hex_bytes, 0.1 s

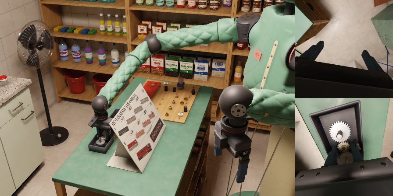R -267 1093 1473, 0 100 1, -95 -1 31, 36. L 216 649 729, 0 100 0, 33 0 -94, 110. Base. Camera 1135, -1 50 86, 100 3 0

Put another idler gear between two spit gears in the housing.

8018017B9800800800977800800800800800800000800800800
